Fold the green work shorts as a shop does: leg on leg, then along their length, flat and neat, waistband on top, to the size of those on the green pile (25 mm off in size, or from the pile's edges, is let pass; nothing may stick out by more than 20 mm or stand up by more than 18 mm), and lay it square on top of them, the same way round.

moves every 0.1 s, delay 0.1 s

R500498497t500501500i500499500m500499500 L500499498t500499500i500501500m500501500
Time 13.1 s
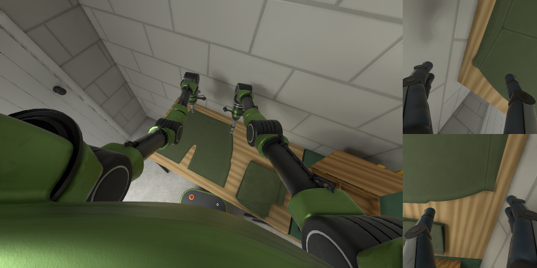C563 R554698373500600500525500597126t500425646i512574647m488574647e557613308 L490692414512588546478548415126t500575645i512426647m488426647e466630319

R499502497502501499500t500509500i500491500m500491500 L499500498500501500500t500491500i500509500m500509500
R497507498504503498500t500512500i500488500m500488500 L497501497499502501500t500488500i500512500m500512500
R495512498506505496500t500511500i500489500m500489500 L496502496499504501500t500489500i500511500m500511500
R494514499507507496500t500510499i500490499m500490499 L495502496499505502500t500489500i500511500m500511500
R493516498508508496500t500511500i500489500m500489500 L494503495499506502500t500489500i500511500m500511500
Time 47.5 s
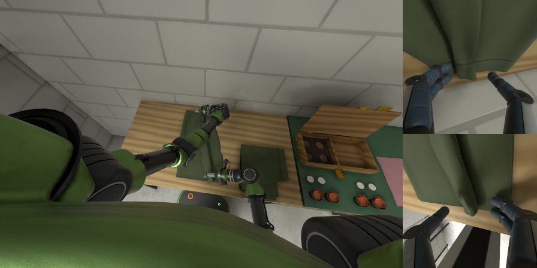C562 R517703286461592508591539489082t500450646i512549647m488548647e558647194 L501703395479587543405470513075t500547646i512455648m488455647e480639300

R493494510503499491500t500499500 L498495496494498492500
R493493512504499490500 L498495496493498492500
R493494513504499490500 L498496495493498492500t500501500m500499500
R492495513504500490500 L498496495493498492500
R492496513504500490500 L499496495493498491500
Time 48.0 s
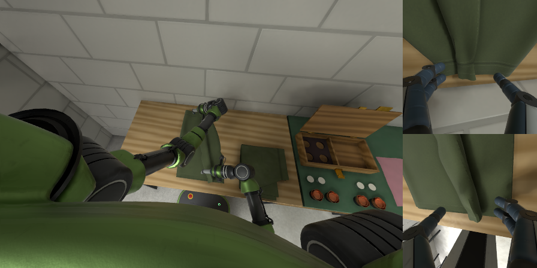C562 R515700291474596512596527491089t500446646i512553647m488552647e563648198 L501701393487593534402482513089t500553646i512447647m488448647e478640301

R491496514505500490500 L498497496492497491500
R492498514505499489500 L498497496492497491500
R492499515505499489500 L498498496492498492500
R492500515505499490500 L499499495493499492500
R491501515505499491500 L499500495493499493500
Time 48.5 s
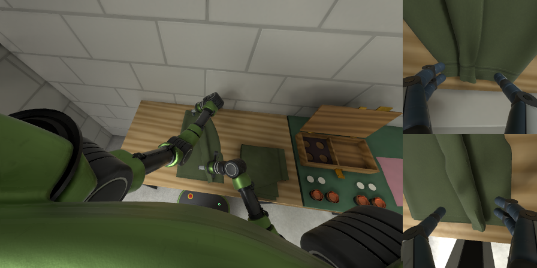C562 R512699297488598518599513493089t500446646i512553647m488552647e567651206 L501700392498597524401495510089t500554646i512447647m488447647e475640302

R492502515505499491500 L499501495494499493500
R492503515505499491500 L499501496494499494500
R493504515505499492500 L499502495494500494500
R493505515505499492500 L499502495494500494500
R493506514504499492500 L498503496494500494500
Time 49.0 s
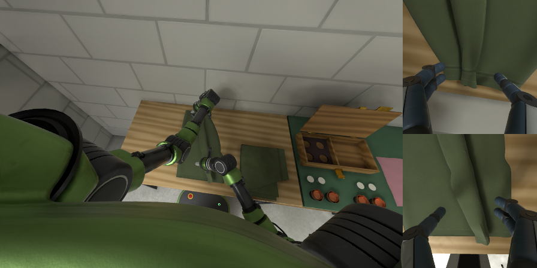C563 R509700305503597525600499495089t500446646i512553647m488552647e566653214 L501701389509599513401507509089t500554646i512447647m488447647e474640304

R493506513504499493500 L499503496495499494500
R494506511504499493500 L499503496495499495500
R495505511504499494500 L499503496495500496500
R495505509503499495500 L499503497496500496500
R496504508503499496500 L500502498497500497500
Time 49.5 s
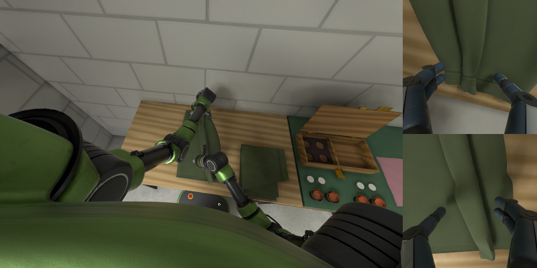C563 R507703311513594531599488496089t500446646i512553647m488552647e564654220 L501703388516598505402516507089t500554646i512447647m488447647e472639305

L500501498
R499501502 L500500498499500499500
hold
hold
hold
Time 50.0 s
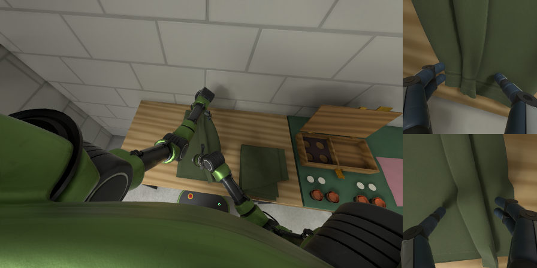C563 R506704313516593533599484497089t500446646i512553647m488552647e562654222 L501704387519598502402519507089t500554646i512447647m488447647e471639306

R503500499 L502500500
R506500499 L505500500
R509500498 L508500499
R510500498 L509500499
R512501498 L510500499
R513501499 L510500499
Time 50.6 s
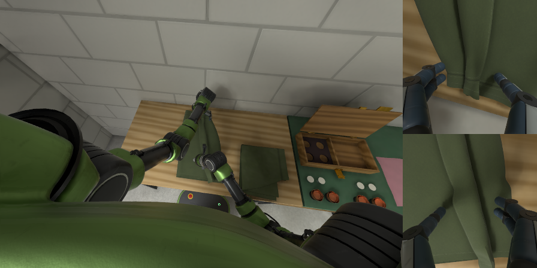C563 R508704313516593533599484497089t500446646i512553647m488552647e563654221 L503704387519598502402519507089t500554646i512447647m488447647e473638306

R514500499 L511500499
R515500499 L512500499
R515500499 L513499499
R516500499 L514499499501500500500
R517499500 L515499499502500500500
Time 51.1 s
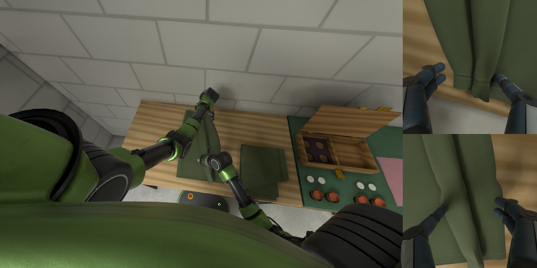C563 R514705313516593533599484497089t500446646i512553647m488552647e564653217 L508704387519598502402519507089t500554646i512447647m488447647e475637308

R518499500 L515499499502500500500
R518500499 L515499499503500500500
R518500499 L515499499
R518500499 L515499499503499499500
R518499499 L515499499
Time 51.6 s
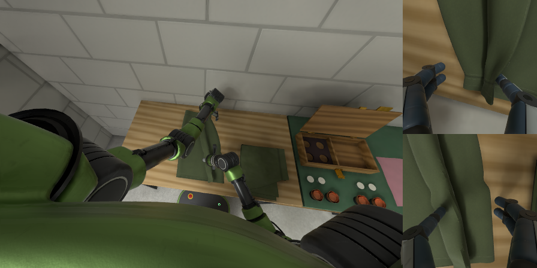C563 R522705313516593533599485497090t500446646i512553647m488552647e564653214 L514704387519598505402519507090t500554646i512447647m488447647e478635308

R518499499 L516499499502499500500
R519500499 L516499499502500500500
R519500499 L516500499502500500500
R518500499 L515500498502500500500
R518499499 L515499499503500499500
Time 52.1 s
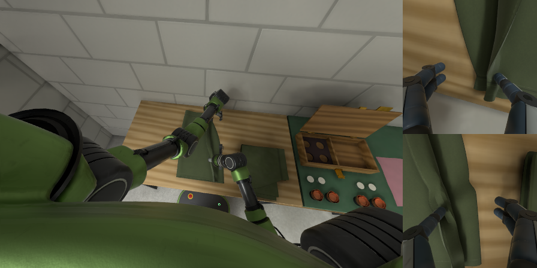C563 R530705313515593533599485497090t500446646i512553647m488552647e562652210 L521704387519598508402519507090t500554646i512447647m488447647e482633309

R517499499 L514499499
R516499499 L514499499502499499500
R516500499 L514499499502499500500
R516500499 L513499499502499500500
R515500499 L513499499502500500500
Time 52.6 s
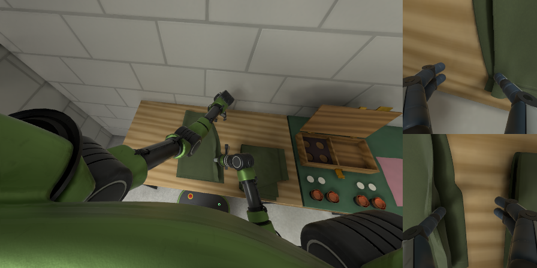C563 R538705313516593534599485497090t500446646i512553647m488552647e560652208 L528704387520597512402519507090t500554646i512447647m488447647e485631309

R513499500 L512499499502500500500
R512499500 L511499498502500500500
R512499500 L510499499
R511499499 L509499499t500499500
R509500499 L508499499501500499500
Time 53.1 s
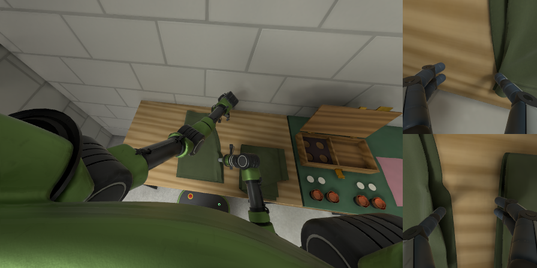C563 R544705313516593534599485497090t500446646i512553647m488552647e558652207 L533704387520597515402519507090t500555646i512447647m488447647e488629310

R507500499 L507499499
L504500499501500500500
R502499499 L502499499501500500500
hold
Rm500503499
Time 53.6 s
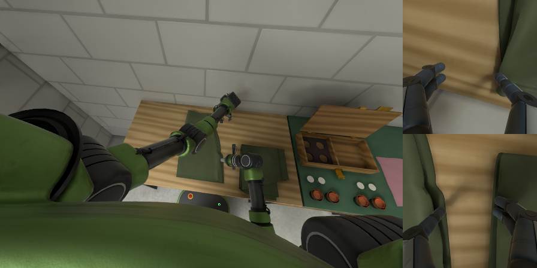C562 R547705313516593534599484497089t500446646i512553647m488550647e557652207 L536704387520597516402519507090t500554646i512447647m488447647e490628310

Rm500504499
Rm500505499 Lt500498500
R500497500e500497501 L499496499e501495501
R500491500m500505500e500491501 L499490499e501490501
R500483500m500505500e500483501 L499483499e501482501
R500476499m500502500e500477501 L500476499e501476501
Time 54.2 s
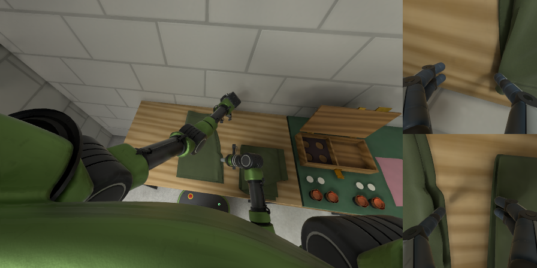C563 R547705313516593534599484497090t500446646i512553647m488554646e557652207 L536704387520597516402519507089t500554645i512447647m488447647e490629310

R499469499m500499500e500474501 L499470499e500474501
R499467499m500498500e500474501 L499467499e500473500
R499469499m500498500e500474501 L499469499t500501500e500473501
R499472499e500474501 L499472499e501473501
R499474499e500474501 L499473499e501473501
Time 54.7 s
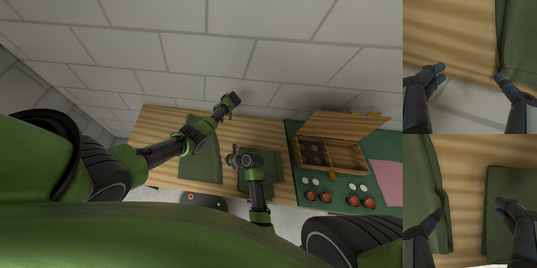C562 R547703313516593534599484497090t500446646i512553647m488554646e557653207 L536703387520597516402519507089t500553646i512447647m488447647e490630310

R499474499e500474501 L499473499e501473501
R499474499e500474501 L499473499e501473501
R500474499e500474501 L499474499e501472501
R500473499e500474501 L499473499e501472501
R499473500e500474501 L499472499e501472501
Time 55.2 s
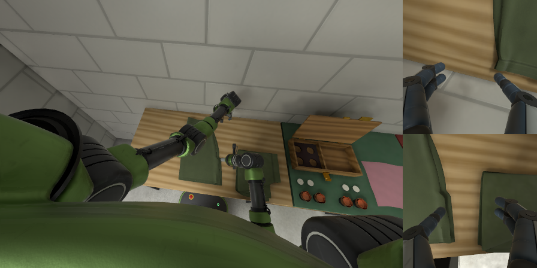C563 R547703313516593534599484497090t500446646i512553647m488553646e557653207 L536703387520597516402519507089t500554646i512447647m488447647e490630310

R499472500e500474501 L499472499e501472501
R499473500e500474501 L499473499e501472501
R499474499e500474501 L499474499e501472502
R499478499e500474500 L499478499e502471502
R499485499e500479500 L499484499e502476503
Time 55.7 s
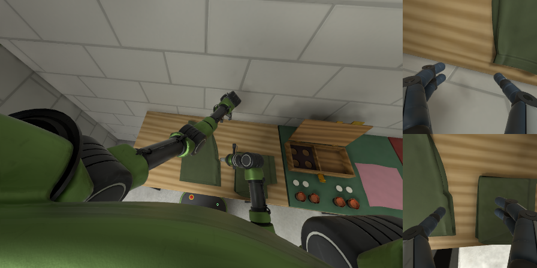C563 R547703313516593534599484497090t500446646i512553647m488553646e557653207 L536703387520597516402519507089t500554646i512447647m488447647e490630310

hold
hold
hold
hold
R499499499500499499500t500505500i500494500m500494500 L492500497500498499500t500494500i500505500m500506500
R498501499499496499500t500512500i500488500m500488500 L484501494500495499500t500488500i500511500m500512500
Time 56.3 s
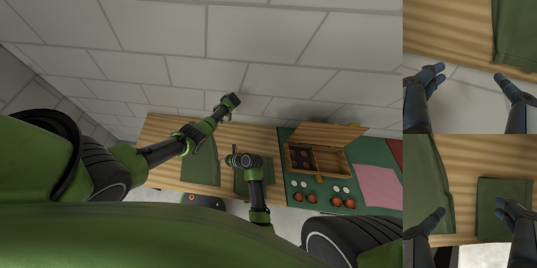C563 R547705313516593534599484497090t500446646i512553647m488553646e557652207 L536704387520597516402519507089t500554646i512447647m488447647e490628310

R497502500498494499500i500488500m500488500 L477503491499493499500i500511500m500512500
R496503500498493499500t500501500i500499500m500499500 L473503490499492499500t500499500i500501500m500501500
R496504500498492498500t500509499i500492500m500492500 L470505489499491499500t500490499i500507499m500507499
R496505501497491498500t500503500i500497500m500496500 L468506488499490499500t500497500i500503500m500503500
R495506502497490498500t500511499i500491500m500491500 L467507487498489499500t500489499i500508500m500508500
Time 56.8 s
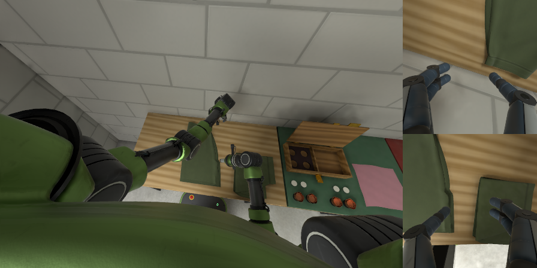C563 R546706313515593533598483505072t500455646i512543647m488544647e557652209 L527706384520597517402521498071t500544646i512456647m488457647e483635305

R494506502497490498500t500523495i500481497m500481497 L465507486498488498500t500478495i500519497m500519497
R493508502497489498500t500499500i500501500m500500501 L464508484498488498500t500501500i500501500m500500501
R493508502497489498500t500494501i500504500m500504500 L463509482499487498500t500507501m500496500
R493509503496488498500 L463510481499487498500
R492509503496488498500m500505500 L463510480498486498500m500495500
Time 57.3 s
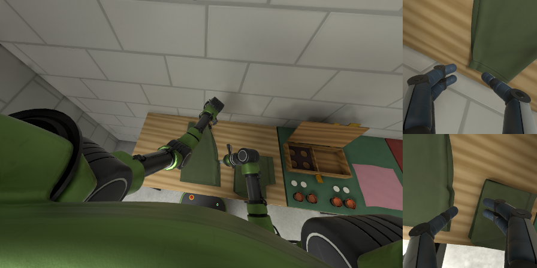C563 R544710314513594531596480521051t500466645i512534646m488534647e557653214 L512709378519596518405523480051t500534645i512466646m488466647e473643298

R491510504496487498500 L464511479498485498500
R490511504496486497500 L465512478498484498500
R490512506496484497500 L465513475498483498500
R489513506496482497500 L465513473498481497500
R487514508497481497500 L465515470498480497500
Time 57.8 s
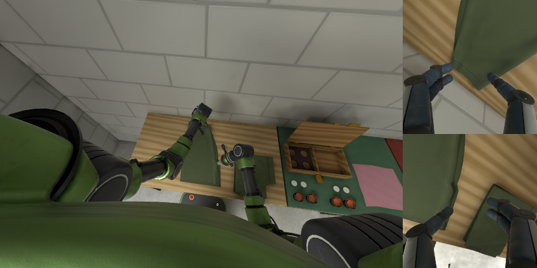C563 R540714316510596527588479541061t500460646i512538646m488539647e557654222 L497715369518596520413525458062t500540646i512461647m488461646e464649288

R485515510497480497500 L465516468498479497500
R484517511497480497500 L465517467498479497500
R484517512496480497500 L467517467498479497500
R484517512496481497500 L471517469498479497500
R485517512496481497500 L475517471498479497500
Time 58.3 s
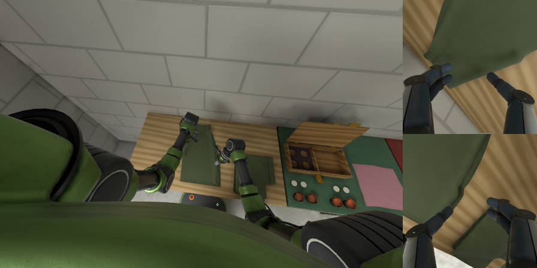C562 R534722321507597525571478566061t500460646i512538646m488539647e556655234 L482722356516596522431527433062t500540646i512461647m488461646e456653275

R486517511497481497500 L480518474498480497500
R487517510496481498500 L485517478497481498500
R488516508495483499500 L490517482495483500500
R490516508494485500500 L493516485493485502500
R491515508493487500500 L495516487492487503500
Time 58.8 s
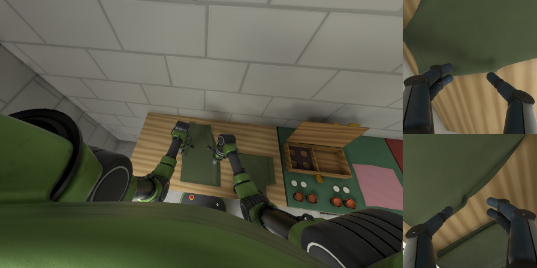C562 R528729326504598520549480585061t500460646i512538646m488539647e553653247 L473730346513597523455526415062t500540646i512461647m488461646e452654266

R491515507493488500500 L496515489492489503500
R492514506493488500500 L497514490492489502500
R492514505494489500500 L497513490492490502500
R493513505494489500500 L497513492493490502500
R493512505495490500500 L498512494493491502500
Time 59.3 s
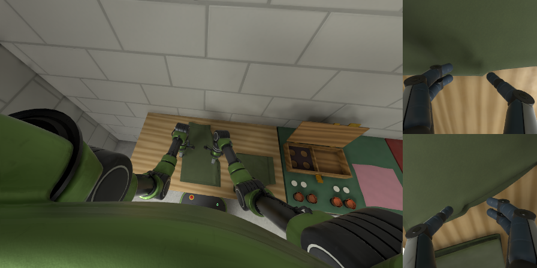C563 R524736329501599511532489594061t500460646i512538646m488539647e549649260 L471737340506599513471514405062t500540646i512461647m488461646e453654270

R495511505495491500500 L499511495494491502500
R495510504495492500500 L499510496494492502500
R496509503496492500500 L500509497495493502500
R496507502497493500500 L500508498496494502500
R498504500 L500505499497496501500
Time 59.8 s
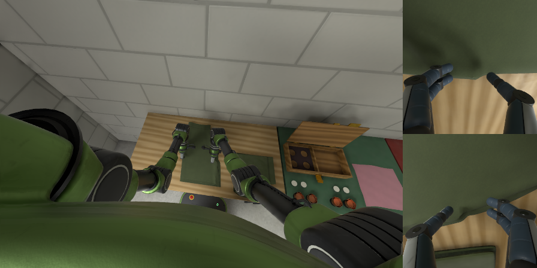C563 R521742331500600503518497598061t500460646i512538646m488539647e545643273 L470742338501600504483504402062t500540646i512461647m488461646e454653275

R499502500499498500500 L500502498
R500500499
hold
R501499498
hold
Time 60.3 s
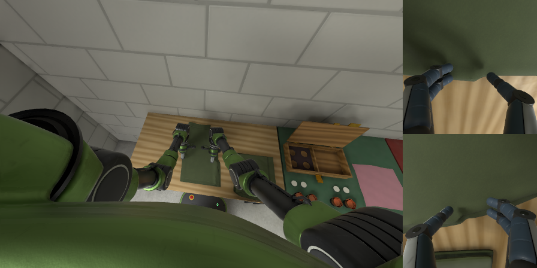C563 R521743331500600501514498599061t500460646i512538646m488539647e543641278 L470743338500600501486501401062t500540646i512461647m488461646e455652278

hold
R501499499
R502499498 L501500500
hold
R501499498
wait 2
R500501499 L500501499
R500505499e500505503 L500505499e500506500
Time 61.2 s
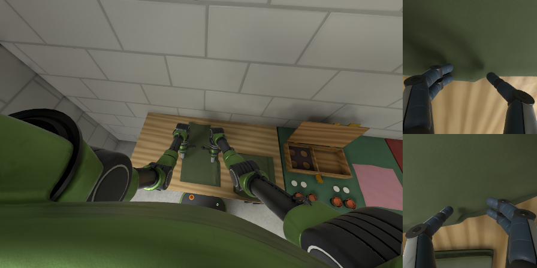C563 R521743331500600501514499599061t500460646i512538646m488539647e544641277 L470743338500600501486501401062t500540646i512461647m488461646e455652278

R500509499e500510502 L501509499e500511500
R501509499e500511501 L501509499e500512500
R501505499
hold
hold
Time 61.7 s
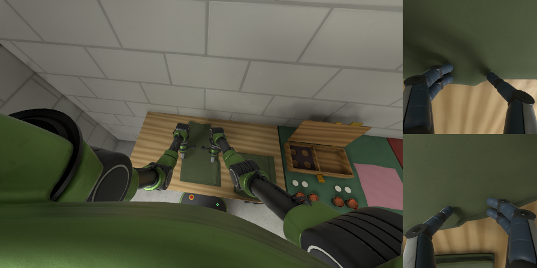C563 R521743331500600501514499599061t500460646i512538646m488539647e544641277 L471743338500600501486501401062t500540646i512461647m488461646e455652278

hold
R500500499 L500500499
R500501499 L500501499
R500502499 L500502499
R500503499 L500503499
R500503499 L500503499
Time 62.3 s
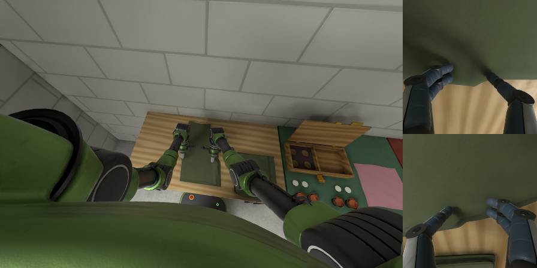C563 R521743331500600501515498599061t500460646i512538646m488539647e544641278 L470744338500600501486501401062t500540646i512461647m488461646e455652278

R500503499 L500503499
R501503499 L500503499
R501503499 L501503499
R501503499 L501504499
R500503499
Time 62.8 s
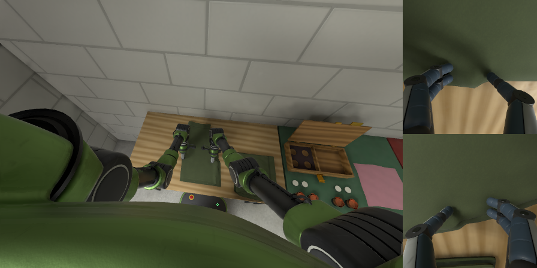C563 R521745332500600501514499599061t500460646i512538646m488539647e543640280 L470745339500600501486501401062t500540646i512461646m488461646e455652279

R500503499
Ri500501500 L500502498
Li500499500
hold
Ri500502501 L500503499
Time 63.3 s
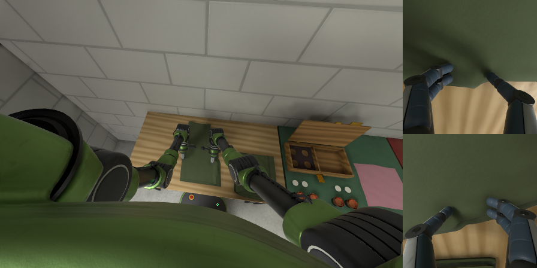C562 R521746332500600501514499599061t500460645i512538646m488539646e542638282 L470745339500600501486501401062t500540645i512461646m488461646e455652280

R501502498 Lm500499501
hold
Li500499501
Rm500501500 L500502499
hold
Li500498500
Ri500503500
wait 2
Rt500505500i500496500m500495500 Lt500495500i500505500m500505500
Ri500495500
hold
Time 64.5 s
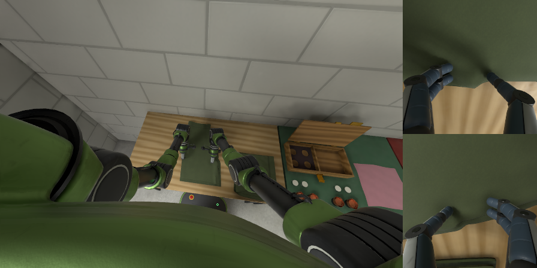C562 R521746332500600501514499599061t500460645i512538646m488539646e543639282 L470745339500600501486501401061t500540645i512461647m488461647e455652280

Rt500505500i500495500m500495500 L500503498t500495500i500505500m500505500
Rt500505500i500495500m500495500 Lt500495500i500505500m500505500
Rm500495500 Lt500495500i500505500m500505500
Rt500505500i500495500m500495500 L500502498t500495500i500505500m500505500
Rt500505500m500495500 Lt500495500i500505500m500505500
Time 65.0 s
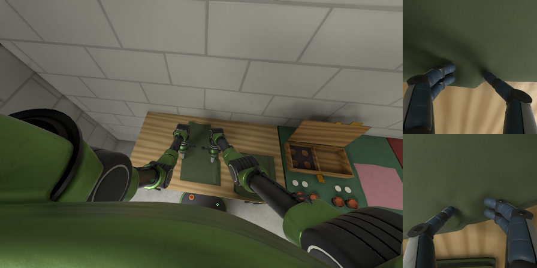C562 R521746332500600502514498599052t500464645i512534646m488534647e543639281 L470745339500600501486501401052t500535645i512466647m488465647e455652280

R501501498t500505500i500495500m500495500 Lt500495500i500505500m500505500
Rt500505500m500495500 Lt500495500i500506500m500505500
R500502498t500505500i500495500m500495500 L500503498t500495500m500505500
Rt500505500m500495500 Lt500495500i500506500m500505500
Rt500505500i500495500m500495500 Lt500495500i500506500m500505500
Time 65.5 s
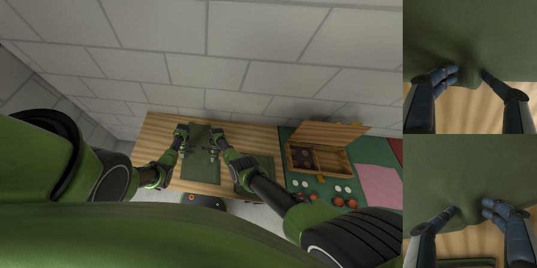C562 R521745332500600502514498599043t500469646i512530646m488529647e543639281 L471745339500600501486501401043t500530646i512471647m488469647e455652280

Rt500505500m500495500 L500502498t500495500i500506500m500505500
R501502498t500505500i500496500m500495500 Lt500495500i500506500m500505500
Rt500505500i500496500m500495500 Lt500495500i500506499m500505500
Rt500505500i500496500m500495500 L500503498t500495500i500506499m500505500
Rt500505500i500496500m500495500 Lt500495500i500506499m500505500
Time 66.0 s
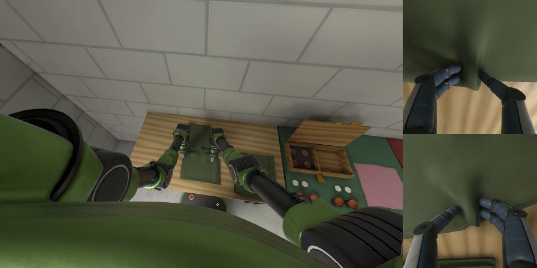C562 R521745332500600502514498599034t500473646i512526646m488524647e543639281 L471745339500600501486501401033t500525646i512476647m488474647e455652280

Rt500506500i500496500m500495500 Lt500495500i500505500m500505500
Rt500506500i500496501m500495500 L500502498t500495500i500505500m500505500
Rt500506500i500496501m500494500 Lt500494500i500505500m500505500
Rt500506500i500495501m500494500 Lt500494500i500506500m500505500
Rt500506500i500494500m500494500 Lt500494500i500506500m500506500
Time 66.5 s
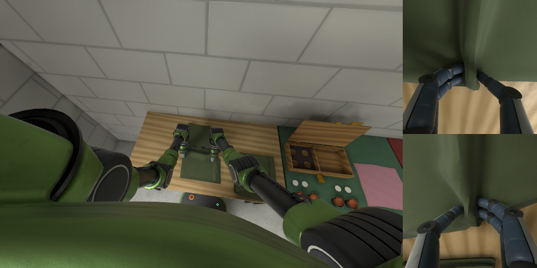C562 R521745332500600502514498599025t500479646i512521647m488520647e543639282 L471745339500600501486501401023t500520646i512481647m488478647e455652280

R501502497t500506500i500494500m500494500 L500503499t500499500i500506500m500506500
Rt500506499i500494499m500493499 Li500507499m500506499
Rt500507499i500494499m500493499 Li500507499m500507499
Rt500507499i500494499m500493499 Li500507499
Ri500495500 L499502498i500506500m500506500
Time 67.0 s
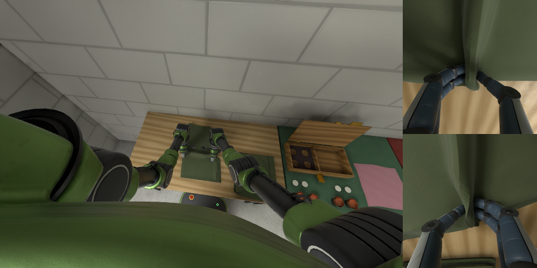C562 R521745332500600502514498599011t500486646i512515646m488513647e543639281 L471745339500600501486501401016t500519646i512488647m488483647e455652280

Rt500501500i500496500m500494500 Li500506500m500505500
Ri500495500m500494500 Li500506500m500506500
Ri500495500 L500503497i500508499m500507499
Ri500495500m500498499 Li500508498m500507499
Ri500494500 Li500504498m500507499
Ri500494499 Lm500507499
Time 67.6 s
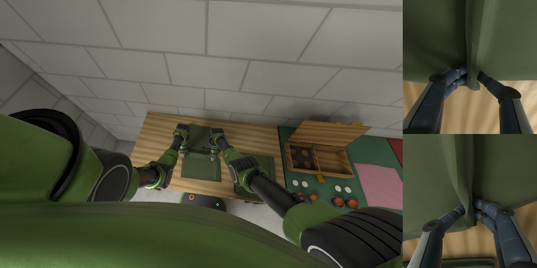C562 R521745332500600502514498599007t500486646i512511647m488509648e543639281 L471745339501600501486501401012t500520646i512493648m488488647e455652280

Rt500506498i500495498m500494498 Li500502499m500507499
Rt500519491i500486493m500485493 Lt500493497i500507497m500506497
Rt500529483i500478488m500476488 Lt500480492i500516493m500515493
R500501497t500532480i500475486m500474486 Lt500470484i500524487m500523487
L499502498t500469482i500526485m500524486
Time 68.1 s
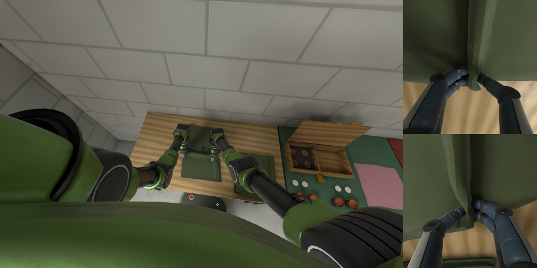C562 R521745332500600502514498599002t500488645i512508646m488507646e543639281 L471745339500600501486501401004t500515644i512496646m488493646e455652280

R501502498 Lt500471483m500523487
R501502498 L499502498
hold
L500503498
hold
R501502498
hold
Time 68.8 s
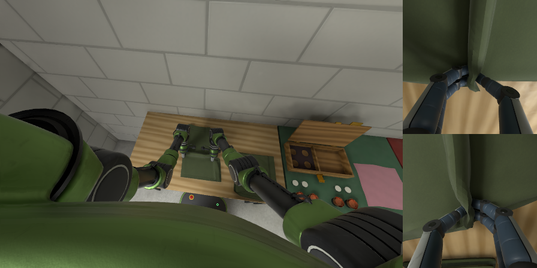C562 R521746332500600502514498599001t500489644i512508646m488507646e543639281 L471745339501600501486501401002t500514644i512496646m488494645e455652280

L499503498
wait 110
R501499498501500499500 L499500498501500500500
R501496497502500499500 L499497498503500500500
R501493497504500499500 L499494498504501500500
R501490497505500499500 L500491498505501500500
R501487497505500499500 L500488498505501500500
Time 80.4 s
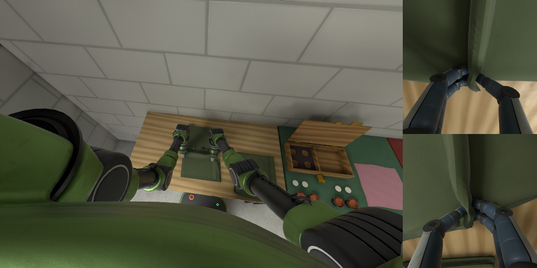C563 R521744331501600504514496599000t500489644i512508646m488506646e543641277 L471744339501600504486504401002t500514644i512496646m488494645e454653277

R501486497506500499500t500529482 L500486498506500500500
R501485498507500499500 L500485498507500499500
R501485498507500499500 L500485498507500499500
R501484498508500499500 L500484498508500499500
R501483498508500499500 L500483498508500499500
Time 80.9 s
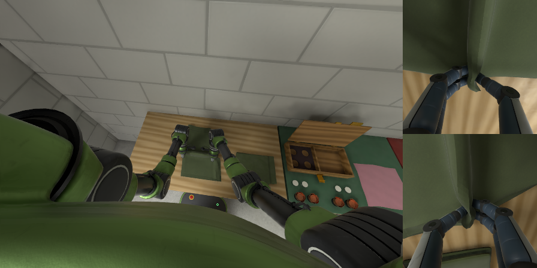C563 R521739331502599513514487598000t500490644i512508646m488506646e546647266 L471739339502599513486513402002t500514643i512496646m488494645e453654269

R501481497509500499500 L500481498509500499500
R500480497510500499500 L500480498510500499500
R500480498511500498500 L500480498511500499500
R500480498511500498500 L500480498511500498500
R501479498511500498500 L500479498511500498500
